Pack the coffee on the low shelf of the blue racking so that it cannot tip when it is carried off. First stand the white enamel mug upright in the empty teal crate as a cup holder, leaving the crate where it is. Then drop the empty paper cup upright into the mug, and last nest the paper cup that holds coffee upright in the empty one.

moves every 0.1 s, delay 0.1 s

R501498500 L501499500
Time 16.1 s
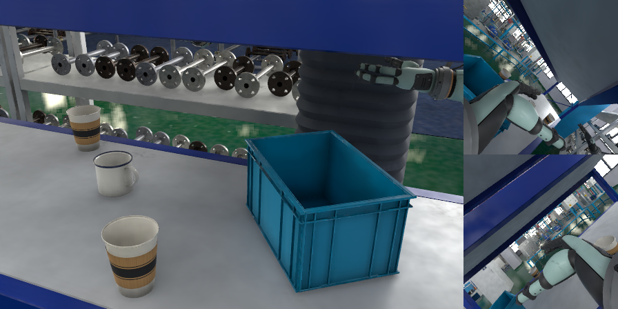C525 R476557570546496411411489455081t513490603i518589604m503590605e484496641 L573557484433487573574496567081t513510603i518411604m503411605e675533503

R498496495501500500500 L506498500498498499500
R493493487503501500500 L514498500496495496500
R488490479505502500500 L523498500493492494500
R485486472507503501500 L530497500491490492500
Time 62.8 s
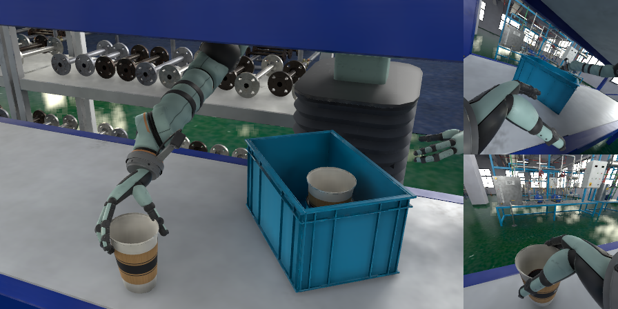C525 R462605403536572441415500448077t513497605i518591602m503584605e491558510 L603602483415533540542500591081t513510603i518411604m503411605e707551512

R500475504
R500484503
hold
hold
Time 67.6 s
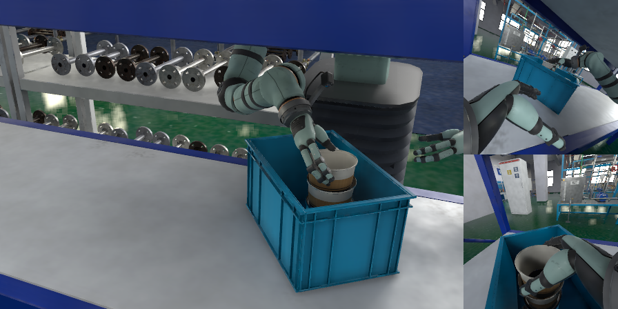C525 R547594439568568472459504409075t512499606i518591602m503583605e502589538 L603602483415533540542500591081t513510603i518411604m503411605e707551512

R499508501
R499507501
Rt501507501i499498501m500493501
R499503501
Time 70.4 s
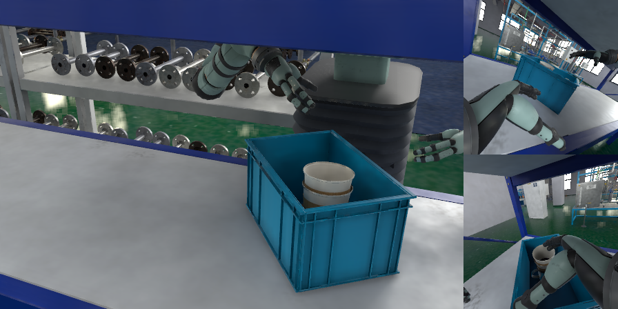C525 R539567473579560485481500402081t513482599i518597600m503598600e481585557 L603602483415533540542500591081t513510603i518411604m503411605e707551512

R495489527499493497500
R498493515
hold
hold
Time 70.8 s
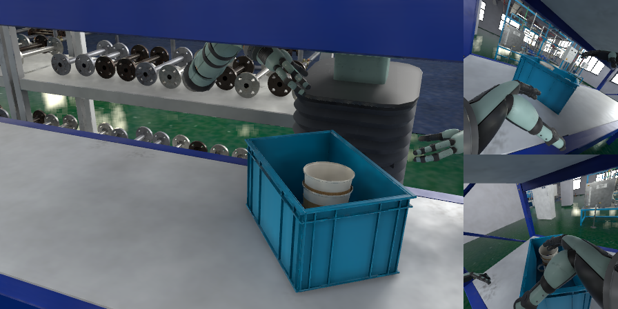C525 R537565480581558489487500401081t513482599i518597600m503598600e477583562 L603602483415533540542500591081t513510603i518411604m503411605e707551512

hold
hold
hold
hold
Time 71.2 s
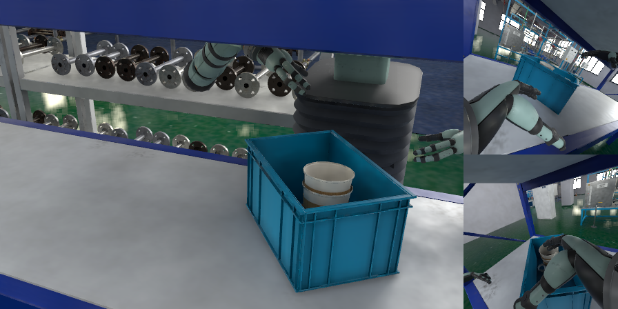C525 R537565480581558490487500401081t512482599i518597600m503598600e477583562 L603602483415533540542500591081t513510603i518411604m503411605e707551512

hold
hold
hold
hold
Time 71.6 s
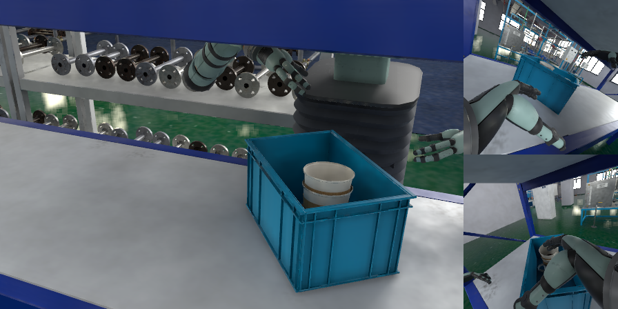C525 R537565480581558490487500401081t512482599i518597600m503598600e477583562 L603602483415533540542500591081t513510603i518411604m503411605e707551512

hold
hold
hold
hold
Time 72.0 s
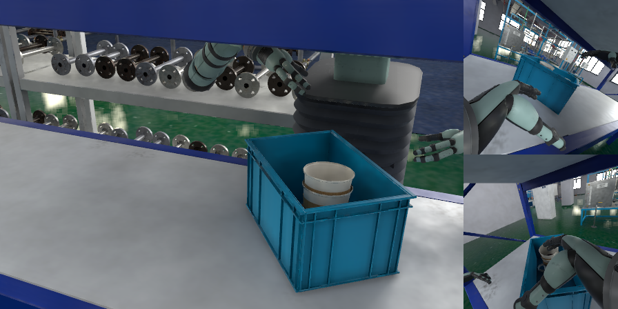C525 R537565480581558490487500401081t512482599i518597600m503598600e477583562 L603602483415533540542500591081t513510603i518411604m503411605e707551512

hold
hold
hold
hold
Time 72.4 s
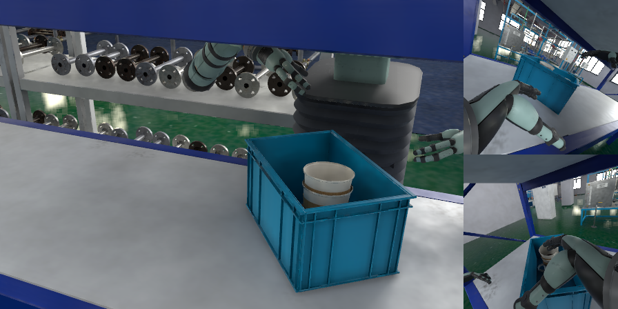C525 R537565480581558490487500401081t512482599i518597600m503598600e477583562 L603602483415533540542500591081t513510603i518411604m503411605e707551512

done
